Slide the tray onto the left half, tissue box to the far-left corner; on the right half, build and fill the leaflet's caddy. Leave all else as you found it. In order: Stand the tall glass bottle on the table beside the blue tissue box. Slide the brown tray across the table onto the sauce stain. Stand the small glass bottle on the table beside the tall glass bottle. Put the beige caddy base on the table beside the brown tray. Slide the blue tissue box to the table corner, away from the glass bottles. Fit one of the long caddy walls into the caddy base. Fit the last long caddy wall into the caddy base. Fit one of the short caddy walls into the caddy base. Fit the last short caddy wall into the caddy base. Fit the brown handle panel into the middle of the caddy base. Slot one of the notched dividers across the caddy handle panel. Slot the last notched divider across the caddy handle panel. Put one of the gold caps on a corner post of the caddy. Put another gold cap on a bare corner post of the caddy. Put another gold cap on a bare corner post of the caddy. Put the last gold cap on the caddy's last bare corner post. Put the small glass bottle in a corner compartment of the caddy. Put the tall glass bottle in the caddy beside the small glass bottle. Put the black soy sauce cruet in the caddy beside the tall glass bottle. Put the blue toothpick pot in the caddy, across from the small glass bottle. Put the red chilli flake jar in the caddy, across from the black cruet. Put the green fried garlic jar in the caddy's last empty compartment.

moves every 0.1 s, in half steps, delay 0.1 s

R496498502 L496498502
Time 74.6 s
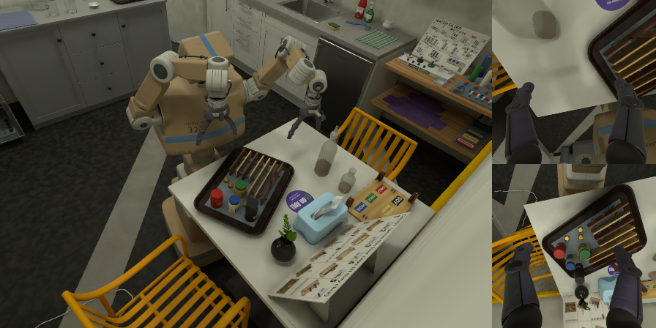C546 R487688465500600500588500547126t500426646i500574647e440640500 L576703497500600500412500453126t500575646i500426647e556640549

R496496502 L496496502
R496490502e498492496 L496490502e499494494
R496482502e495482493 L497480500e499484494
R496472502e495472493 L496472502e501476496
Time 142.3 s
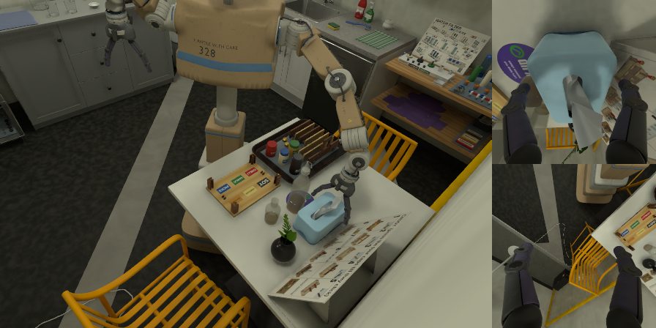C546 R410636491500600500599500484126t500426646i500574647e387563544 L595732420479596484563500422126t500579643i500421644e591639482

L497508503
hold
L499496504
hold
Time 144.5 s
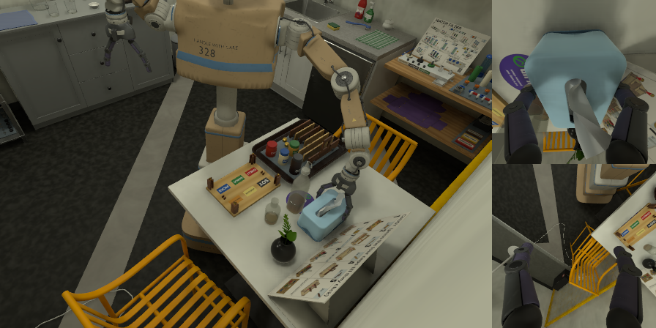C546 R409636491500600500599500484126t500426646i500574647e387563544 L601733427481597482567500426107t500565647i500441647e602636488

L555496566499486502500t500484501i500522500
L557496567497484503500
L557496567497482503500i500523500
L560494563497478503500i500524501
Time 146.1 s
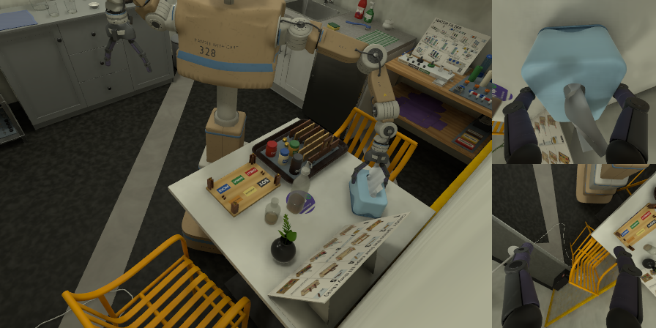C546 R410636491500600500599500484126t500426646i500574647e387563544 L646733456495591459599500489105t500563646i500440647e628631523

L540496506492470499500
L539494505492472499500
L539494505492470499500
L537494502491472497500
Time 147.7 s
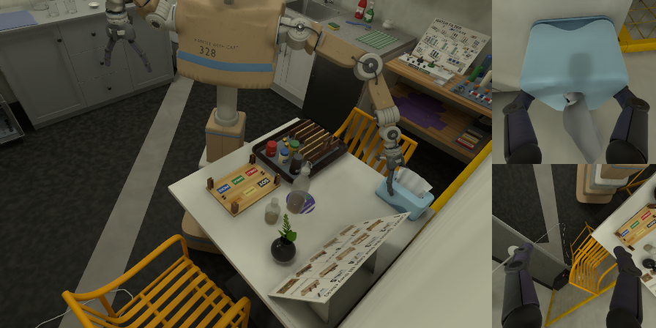C546 R410636491500600500599500484126t500426646i500574647e387563544 L678733453538580454578500563105t500563646i500440647e626638519

L511496500497490497500
hold
hold
hold
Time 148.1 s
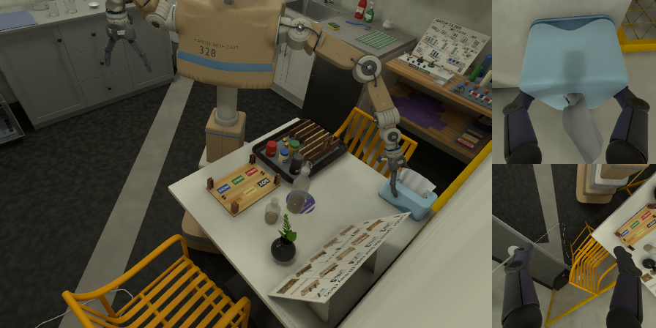C546 R410636491500600500599500484126t500426646i500574647e387563544 L680733453541579455575500567105t500563646i500440647e625639518

hold
hold
L497494501
L498494499
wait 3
Lt500494501i500512501
Lt500499500i500500501
L497494503t500502500i500498500
Lt500504500i500496500
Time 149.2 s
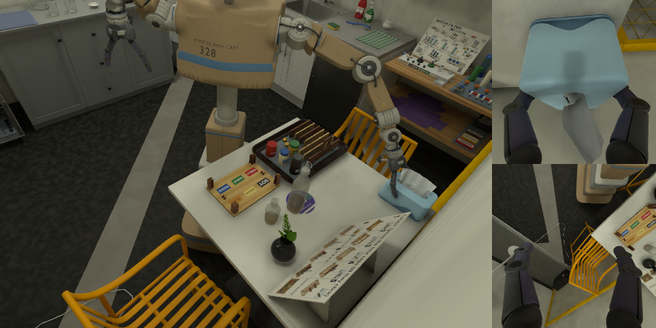C546 R410636491500600500599500484126t500426646i500574647e387563544 L680733452541579455575500566109t500564646i500438647e625640518

Lt500510500i500490500
Lt500511499i500487499
Lt500507500i500491500
Lt500502500
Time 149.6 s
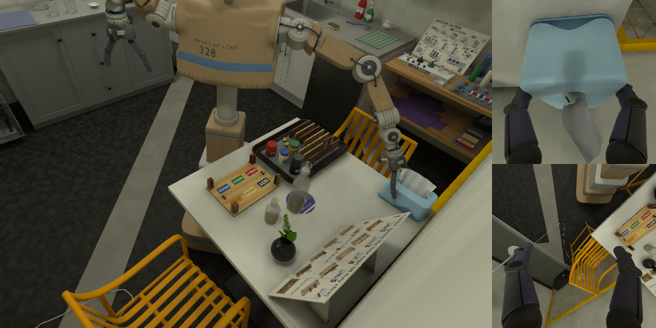C546 R410636491500600500599500484126t500426646i500574647e387563544 L680733452541579454575499566126t500575646i500425646e625639518

hold
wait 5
L497486503501500503500
L495470507505500504500
L495448509508500507500
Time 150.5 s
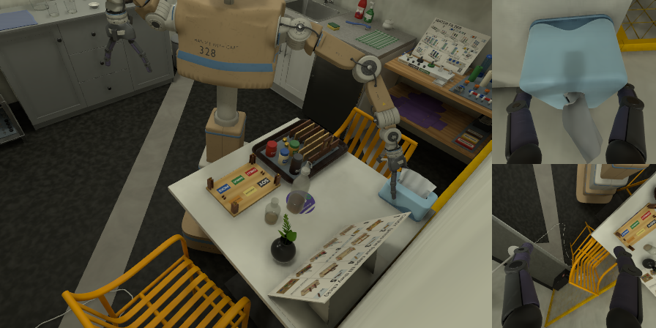C546 R410636491500600500599500484126t500426646i500574647e387563544 L680732452540580455575500567126t500575646i500426647e626637519

L492424510513500511500
L490414509516500514500
L490416509516500514500
L490432509512500513500
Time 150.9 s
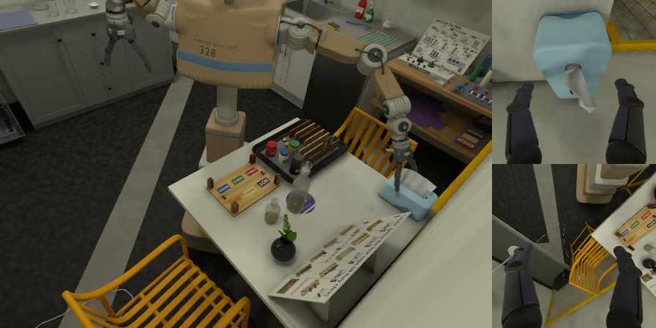C546 R410636491500600500599500484126t500426646i500574647e387563544 L678718454534586462575499566126t500575646i500426647e629629522

L493452508509500510500
L495470507506500506500
hold
L497494503
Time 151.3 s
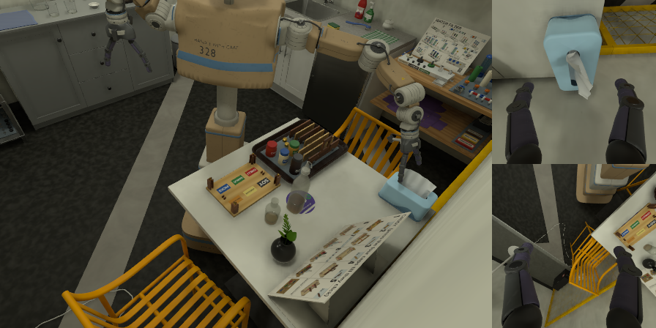C546 R410636491500600500599500484126t500426646i500574647e387563544 L677710455529590467575500566126t500575646i500426647e628627521

hold
hold
L497488503
L497482503
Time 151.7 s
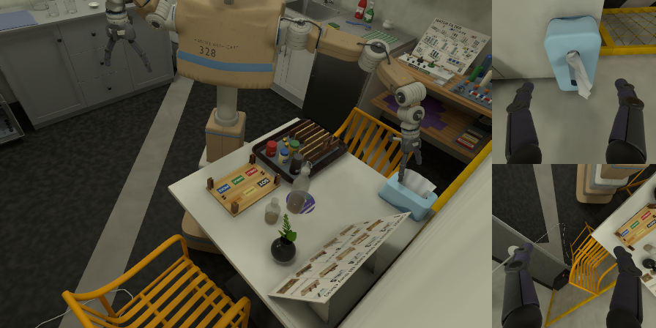C546 R410636491500600500599500484126t500426646i500574647e387563544 L677709455529590468575500566126t500575646i500426647e628627521

hold
L497492503
hold
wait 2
B502497506
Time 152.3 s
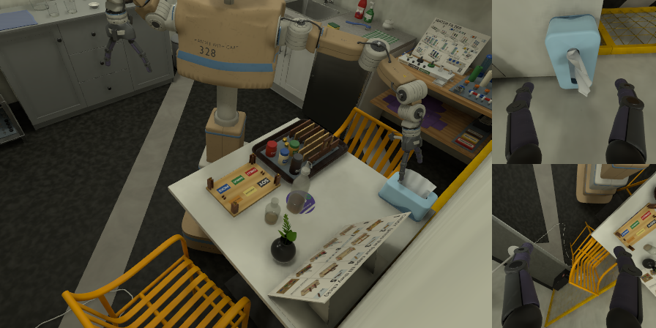C546 R410636491500600500599500484126t500426646i500574647e387563544 L677708455529590468575500566126t500575646i500426647e629626522

B506491515
B510483526
B514476538
B518471548
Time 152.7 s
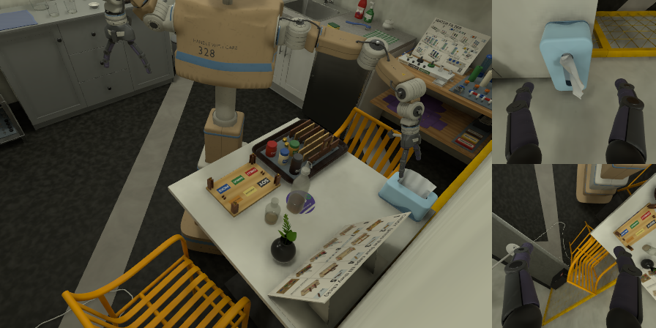C546 R409636485500600500599500489126t500426646i500574647e382563534 L678708463530590469571500570126t500575646i500426647e624626529

B522466558
B526461566
B529456573
B530454577
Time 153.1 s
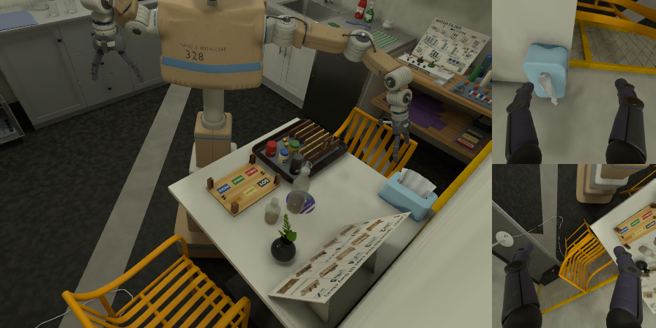C546 R407636464500600500600500506126t500426646i500574647e372563506 L676708489535590475558500581126t500575646i500426647e612626545

B533451582
B533451582
B534450584
B533452582
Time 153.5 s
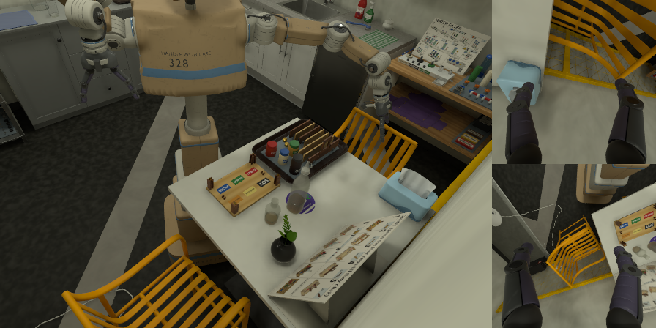C546 R411636436500600500596500529126t500426646i500574647e367563469 L667708522540590484538500593126t500575646i500426647e591626562

B531454579
B530455576
B526460567
B524464561
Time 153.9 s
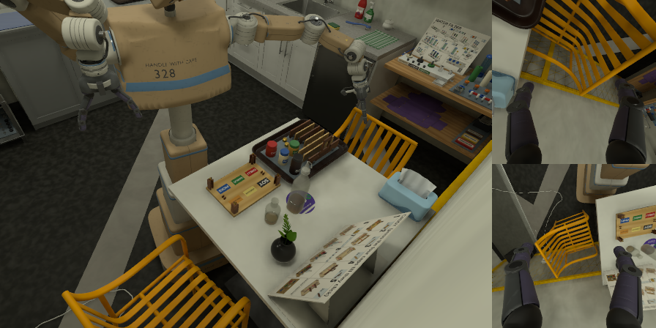C546 R421636412500600500587500549126t500426646i500574647e371563435 L651708552543590493516500599126t500575646i500426647e569626574

B519470550
B516475541
B511482530
B507488519
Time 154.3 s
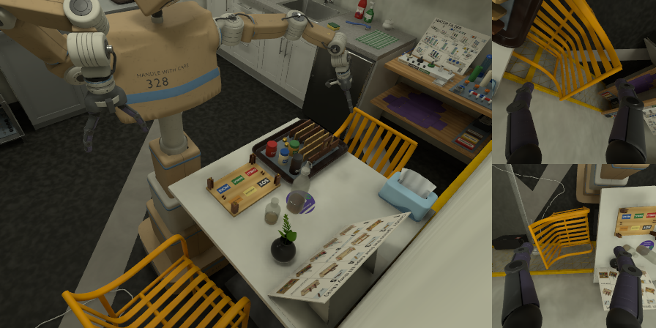C546 R429636397500600500579500561126t500426646i500574647e376563416 L638708568544590499503500600126t500575646i500426647e556626579

B503495508
hold
hold
hold
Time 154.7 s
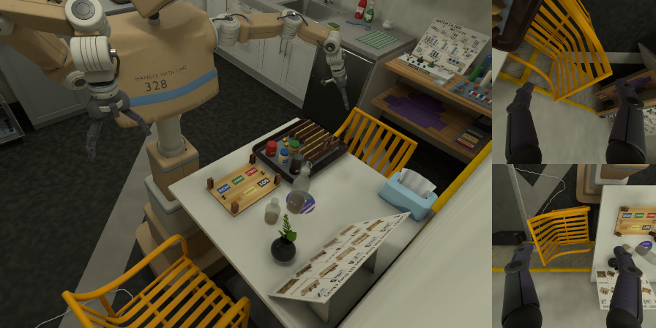C546 R431636395500600500578500563126t500426646i500574647e376563414 L636708571543590500500500600126t500575646i500426647e554626579

hold
hold
hold
hold
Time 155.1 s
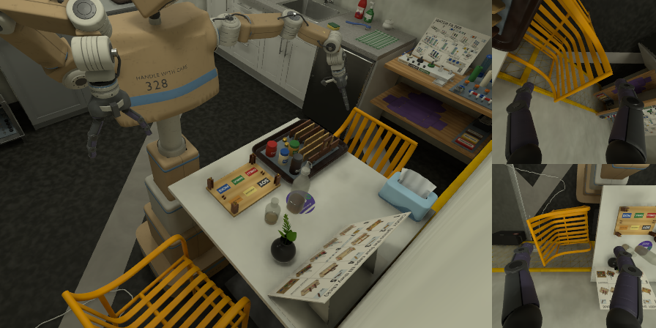C546 R431636395500600500578500563126t500426646i500574647e376563414 L636708570543590500500500600126t500575646i500426647e554626579

hold
L494496496500506500500t500493500i500508500
L489494489501516502500t500488500i500512500
L484492483500524504500t500488500i500511500
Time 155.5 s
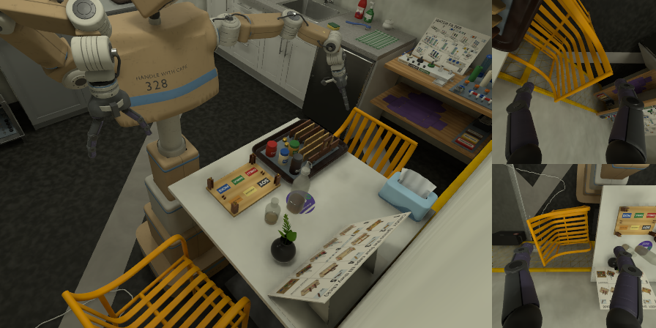C546 R431636395500600500578500563126t500426646i500574647e376563414 L636708570543590499503500600124t500571646i500430647e554626579

L481492480500532506500t500490499i500510499
L478492479500536506500t500493500i500511500
L477492477500538506500t500495500i500511500
L478492474501538508500t500495500i500511500
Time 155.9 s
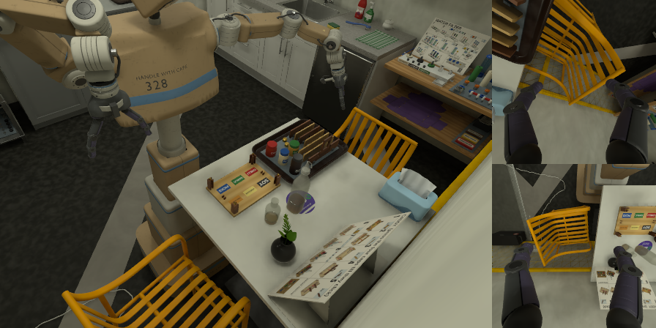C546 R431636395500600500578500563126t500426646i500574647e376563414 L633707565538592490526500597097t500558646i500444647e554626580

L478494474503538507500t500494500i500511500
L478494474503538507500t500493500i500511500
L478492474504540505500t500492500i500511500
L478492474504538505500t500492500i500512500
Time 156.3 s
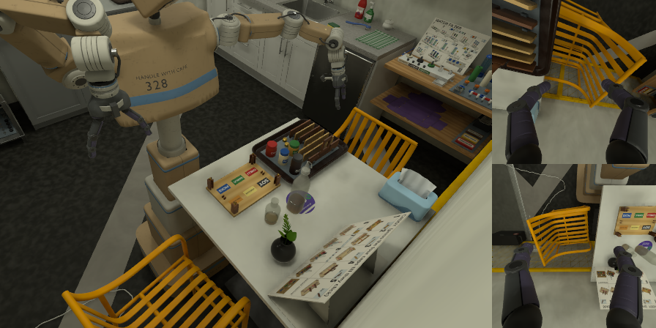C546 R431636395500600500578500563126t500426646i500574647e376563414 L629706560530594482551500586077t500551646i500457647e555626577

L477494475505538507500t500492500i500512500
L476492473505538507500t500492500i500512500
L478492472504538505500t500492500i500512500
L478494472506538504500t500489500i500513500
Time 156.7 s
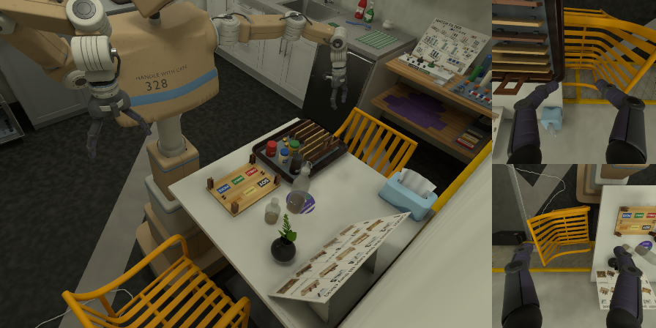C546 R431636395500600500578500563126t500426646i500574647e376563414 L625705555521595479573500569053t500541646i500471647e558625571

L478494474506538504500t500488500i500513500
L476492473506538504500t500488500i500506500
L476492473506538504500t500488500i500506500
L476492473506538504500t500488500
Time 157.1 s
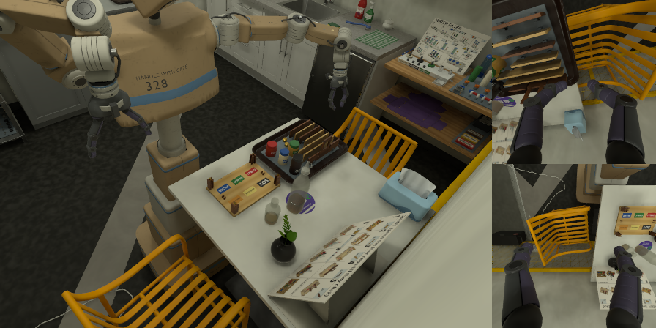C546 R431636395500600500578500563126t500426646i500574647e376563414 L622705549512597478589499546027t500527646i500483647e560624564

L476494473508538503500t500497499i500507498
L476494473507536501500t500490496i500517493
L476494473507538501500t500497499i500504498
L476494473507538501500t500491498i500509496
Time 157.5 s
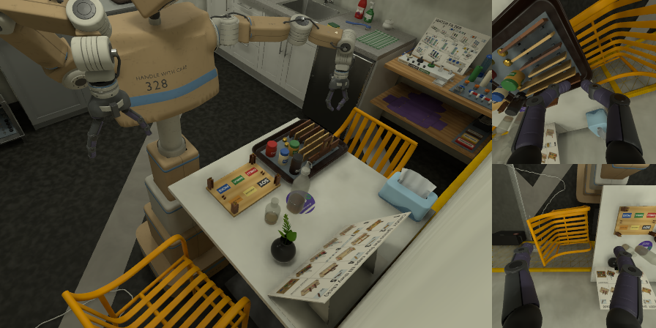C546 R431636395500600500578500563126t500426646i500574647e376563414 L618704544505598481598499521006t500516644i500494644e562623559

L476496473507538501500t500501502i500491503
L475496471509538501500t500501502
L476496473508538499500
L474498474506538500500
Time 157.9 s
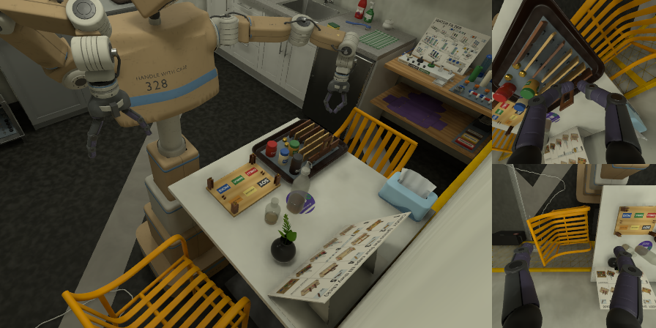C546 R431636395500600500578500563126t500426646i500574647e376563414 L614704538499599486600500494009t500515646i500488645e562622555

L476498473506538500500i500498501
L476498473506538500500
L476500473507538497500
L476502473507538497500
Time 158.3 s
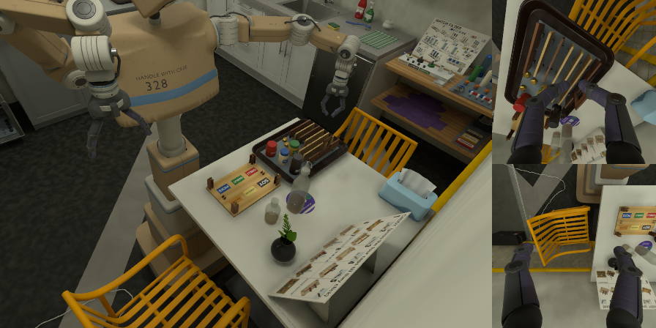C546 R431636395500600500578500563126t500426646i500574647e376563414 L610705533497600491594500467013t500515646i500486646e562621554

L476504473506538498500
L476506473505538496500
L477510475505538496500
L477516475505536496500e502498490
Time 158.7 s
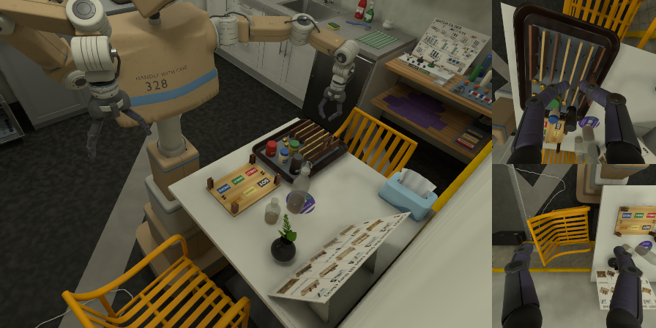C546 R431636395500600500578500563126t500426646i500574647e376563414 L606706527498600496582500442013t500515646i500486647e562621554

L477524477505532496500
L483534481503524497500
L487546490501518497500
L491556495
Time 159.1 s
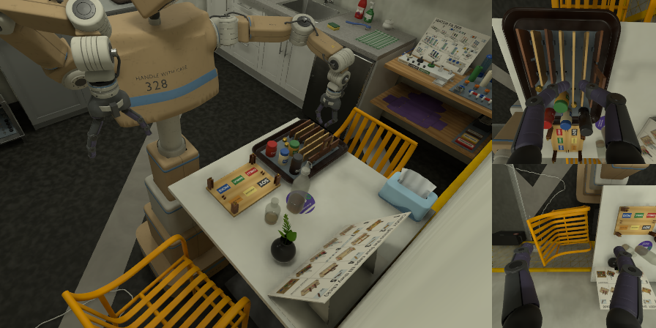C546 R431636395500600500578500563126t500426646i500574647e376563414 L603713523500600500568500427013t500515646i500486647e563623552

L496558500
L496548502500500500500
L496534500
L496516500
